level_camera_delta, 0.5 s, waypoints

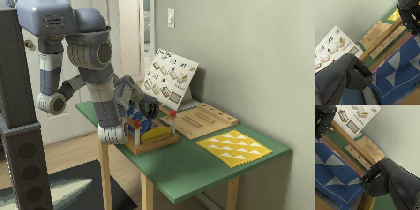R -41 653 1387, 11 99 6, 73 -13 67, 0, tips 17 40 122, 22 54 126, 4 54 124, -13 48 121, -28 50 110. L -146 651 1547, 11 99 7, -92 13 -38, 0, tips 15 -42 123, 19 -54 126, 4 -50 125, -13 -47 122, -28 -49 110. Base. Camera 783, 0 40 92, 100 0 0

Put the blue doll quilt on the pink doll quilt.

R517516511506500490500t500516493i498486494m500495498r500500500l500500500 L517516511506500490500t502483493i500516494m500504498r500500500l500500500 B500500500
